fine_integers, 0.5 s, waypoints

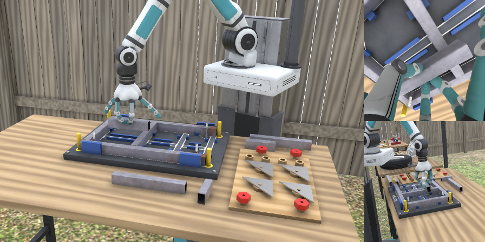R 483 -242 99, 0 1 -100, 92 39 1, 21, tips 0 -18 146, 112 -36 130, 9 17 145, -9 17 145, -111 -36 130. Base. Camera 1429 698 597, -76 -55 -35, -59 81 2
48345,-24170,9938,-17301,-26206,-157,2136,0,-1766,14641,11160,-3606,12986,906,1693,14481,-908,1689,14545,-11050,-3588,13000,0,0,0

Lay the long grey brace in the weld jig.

47471,-29237,8587,-17316,-26230,-63,660,0,1438,12270,11191,-3608,12960,108,-787,12888,-67,-977,12844,-11170,-3627,12887,-4,-4,1
